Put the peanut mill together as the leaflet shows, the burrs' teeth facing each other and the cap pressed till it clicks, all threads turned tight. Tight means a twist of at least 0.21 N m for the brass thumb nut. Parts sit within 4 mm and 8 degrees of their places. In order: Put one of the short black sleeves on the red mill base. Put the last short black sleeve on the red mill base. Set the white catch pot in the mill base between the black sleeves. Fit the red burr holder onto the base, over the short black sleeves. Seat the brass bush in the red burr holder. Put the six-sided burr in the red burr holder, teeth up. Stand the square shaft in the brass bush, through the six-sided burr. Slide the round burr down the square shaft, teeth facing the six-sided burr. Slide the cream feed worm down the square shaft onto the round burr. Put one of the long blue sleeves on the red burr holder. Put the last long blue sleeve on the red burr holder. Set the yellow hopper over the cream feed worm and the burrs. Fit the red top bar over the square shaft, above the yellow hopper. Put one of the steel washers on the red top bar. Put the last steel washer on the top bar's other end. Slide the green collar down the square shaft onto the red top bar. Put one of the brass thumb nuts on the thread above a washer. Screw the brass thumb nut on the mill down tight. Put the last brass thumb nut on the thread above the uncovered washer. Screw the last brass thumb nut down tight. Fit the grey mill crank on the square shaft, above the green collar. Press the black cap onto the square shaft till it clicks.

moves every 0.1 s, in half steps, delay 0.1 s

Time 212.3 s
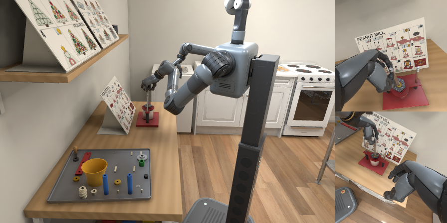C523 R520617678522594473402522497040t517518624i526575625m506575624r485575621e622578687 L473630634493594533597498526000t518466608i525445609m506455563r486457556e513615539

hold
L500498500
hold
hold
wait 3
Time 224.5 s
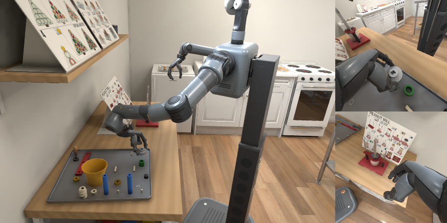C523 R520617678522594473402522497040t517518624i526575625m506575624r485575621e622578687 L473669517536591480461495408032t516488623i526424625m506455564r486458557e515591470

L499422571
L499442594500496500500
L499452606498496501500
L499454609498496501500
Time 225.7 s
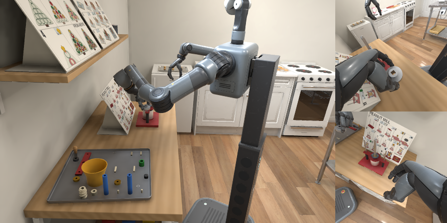C523 R520617678522594473402522497040t517518624i526575625m506575624r485575621e622578687 L473633579536591480468493406031t516488623i526424625m506455564r486458557e497592495

L501454605501496502500
L501452605501496502500
L499452606501494502500
L499452606
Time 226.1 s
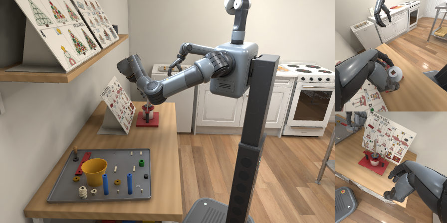C523 R520617678522594473402522497040t517518624i526575625m506575624r485575621e622578687 L472623603536592481470492405031t516488623i526424625m506455564r486458557e490590514

L499454606501496502500
L499458602499496503500
L500476587499496503500
L501498570
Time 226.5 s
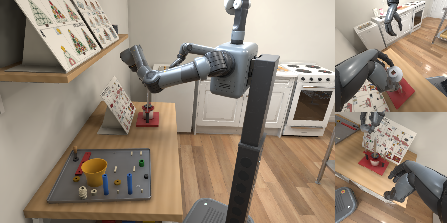C523 R520617678522594473402522497040t517518624i526575625m506575624r485575621e622578687 L472613626536592482473491404031t516488623i526424625m506455564r486458557e488583536

L500522538
L497532511503498501500
L498524497
hold
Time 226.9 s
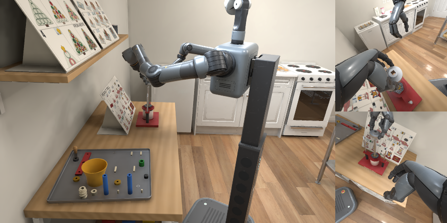C523 R521617679522594473402522497040t517518624i526575625m506575624r485575621e622578687 L473617637536592482474491404031t516488623i526424625m506455564r486458557e490581545

Lt504484498
hold
L500500500
L499504498
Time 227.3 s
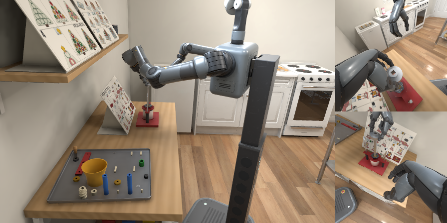C523 R520617678522594473402522497040t517518624i526575625m506575624r485575621e622578687 L472617636535592483475492404032t517488624i526424625m506455564r486458557e490582545

L499508498502500499500
L499508498
L500506500
L500504500
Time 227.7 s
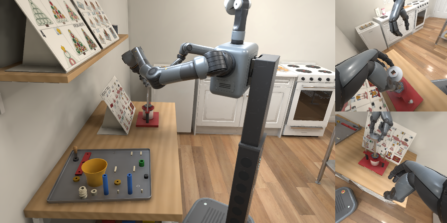C523 R520617678522594473402522497040t517518624i526575625m506575624r485575621e622578687 L472619636536592483475493404032t517488624i526424625m506455564r486458557e491582545

L502504499
L502504499
L500504500
L500504500
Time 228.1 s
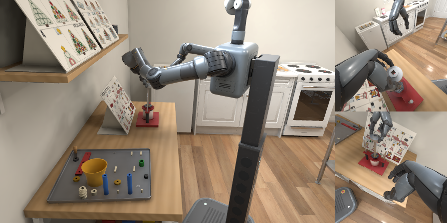C523 R521617678522594473402522497040t517518624i526575625m506575624r485575621e622578687 L472620636536592483475492404032t517488624i526424625m506455564r486458557e491583545

L500504500
L502504499
L502504499
L500504500
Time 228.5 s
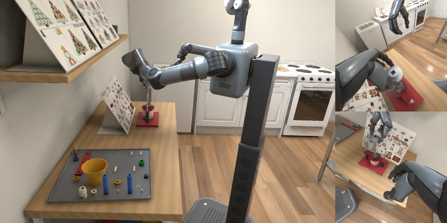C523 R520617678522594473402522497040t517518624i526575625m506575624r485575621e622578687 L472621636536592483474493404032t517488624i526424625m506455564r486458557e491583545

L500504500
L500502500
Lt501484498
hold
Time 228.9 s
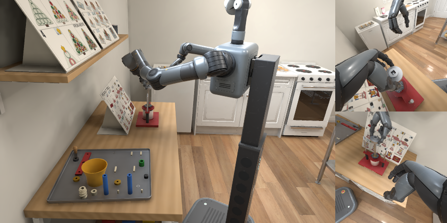C523 R520617678522594473402522497040t517518624i526575625m506575624r485575621e622578687 L472622636536592483475492404032t517488624i526424625m506455564r486458557e491584545

hold
L499512498502502499500e499498498
L498528497
L498542497502502499500
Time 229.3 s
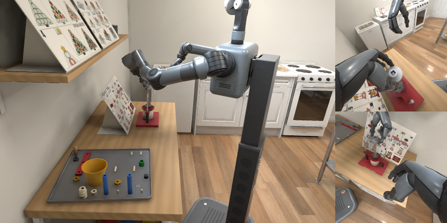C523 R521617678522594473402522497040t517518624i526575625m506575624r485575621e622578687 L472624636536592484474493404031t516488623i526424625m506455564r486458557e491584545

L499554498502502499500
L499560498502502499500
L499560498
L500560500
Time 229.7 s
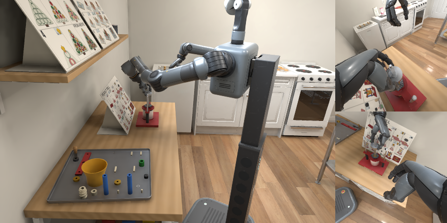C523 R520617678522594473402522497040t517518624i526575625m506575624r485575621e622578687 L472635636537592484472494404031t516488623i526424625m506455564r486458557e493587546

L500558500
L500554500
L500546500
L499530498t504484498
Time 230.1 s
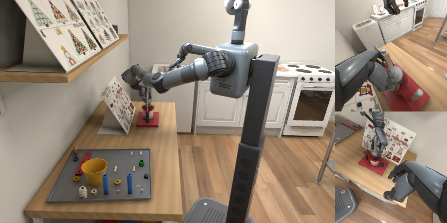C523 R520617678522594473402522497040t517518624i526575625m506575624r485575621e622578687 L472648636537592484472495404031t516488623i526424625m506455564r486458557e496590550

L499518498
hold
L502500499
hold
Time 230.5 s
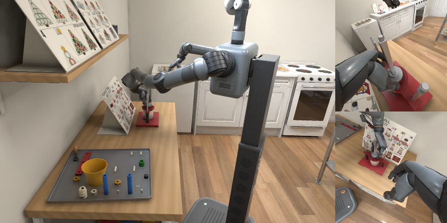C523 R520617678522594473402522497040t517518624i526575625m506575624r485575621e622578687 L471653636537592484472495404032t517488623i526424625m506455564r486458557e498590552

hold
L500500500t502488499i499512498
Lt501496500i500504500
Lt500501500i500499500
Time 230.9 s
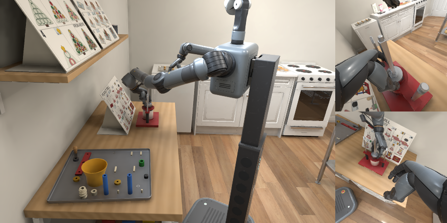C523 R520617678522594473402522497040t517518624i526575625m506575624r485575621e622578687 L471653636536592484472495404032t517488623i526424625m506455564r486458557e498591552

Lt500501500i500499500
Lt500502500i500498500
Lt500502500i500498500
Lt500505500i500493500m500500502r500501502
Lt500505500i501493500m500501505r500501505
Lt500502500m500500506r500501505
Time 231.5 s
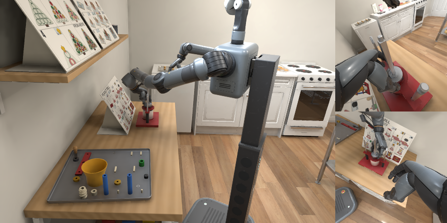C523 R521617678522594473402522497040t517518624i526575625m506575624r485575621e622578687 L472653636536592484472495404039t517492624i527418625m506455565r487458557e498591552

Lm500500506r500501506
L500498500m500500506r500501505
L500490500r500501504
L500474500m500500503r500500503
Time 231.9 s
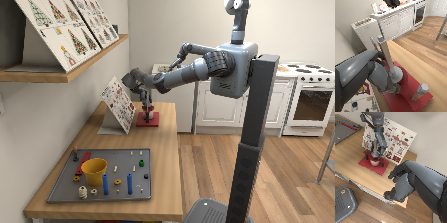C523 R520617678522594473402522497040t517518624i526575625m506575624r485575621e622578687 L472653636537592484472495404042t517494624i527414625m506456572r487460565e498591552

L499450498
L501428497m500500501r500500501e478484476
L502418499e479476478
L502416499
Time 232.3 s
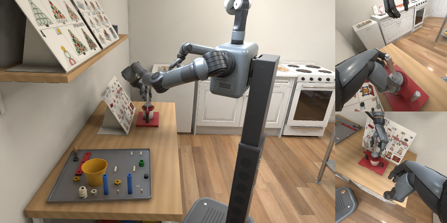C523 R520617678522594473402522497040t517518624i526575625m506575624r485575621e622578687 L472640636536592484472495404042t517494624i527414625m506456574r487460567e495589548

L500422500
L501428502
L501442502
L500456500
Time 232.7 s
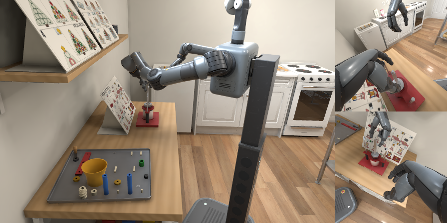C523 R521617678522594473402522497040t517518624i526575625m506575624r485575621e622578687 L472624636536592484472495404042t517494624i527414625m506456575r487460567e491584545

L500476500
L500492500
hold
hold
Lt500501500i500499500m500500501
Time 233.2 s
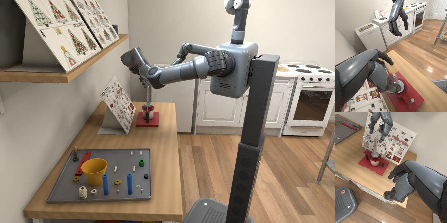C523 R520617678522594473402522497040t517518624i526575625m506575624r485575621e622578687 L472619636536592484472495404042t517494624i527414625m506456575r487460567e491582545

Lt500505501i501494501m500499512r500501505
L501500497t500511500i501487500m500488532r500499524
Lt500516499i501486499m500458546r499473549
Lt500514498i501486498m500445538r496446550
Lt500509498i501492498m500454518r495436530
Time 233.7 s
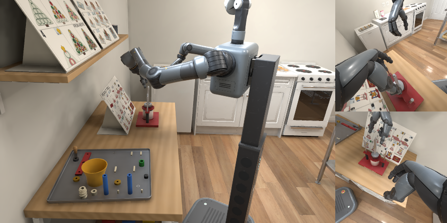C523 R521617678522594473402522497040t517518624i526575625m506575624r485575621e622578687 L472619636536592484472495404063t517504624i528403625m506446606r487459592e491582545

Li500495499m500475502
Lm500486499
Lm500492500r499493498
hold
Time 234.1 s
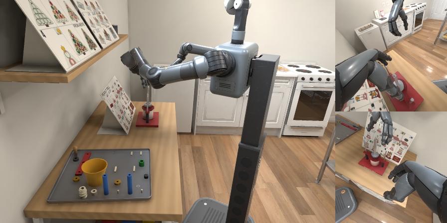C523 R521617678522594473402522497040t517518624i526575625m506575624r485575621e622578687 L472619636536592484472495404096t517512622i529394623m506398624r482396622e491582545

hold
hold
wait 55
L500474496500498500500t500492502i500502501m500503500r500503500
L495454484500494500500t500486502i499508502m500508500r501509500
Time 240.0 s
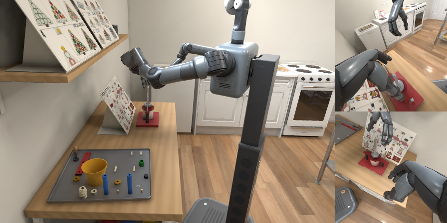C523 R521617678522594473402522497040t517518624i526575625m506575624r485575621e622578687 L472619636536592484472495404096t517513622i529394623m506393625r482393621e491582545

L483468442500476500500t500483501i499511501m500512500r501512500
L476496400500458500500t500488500i499511500m500512500r501512500e490536361
L472512374501450502500t500490500i499510500m500512500r501512500
L470516371501450502500t500489500i499511500m500512500r501512500
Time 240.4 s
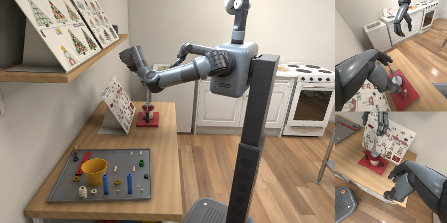C523 R521617679522594473402522497040t517518624i526575625m506575624r485575621e623578687 L469614625538592491490494401075t517496624i528405625m506404625r483405621e488585528

L473516376500450500500t500493500i499512500m500512500r501512500
L474516382500450500500t500494500i499511500m500512500r501511500
L475516384500450500500i500505500m500505500r500505500
L473518380500450500500i500505500m500505500r500504500
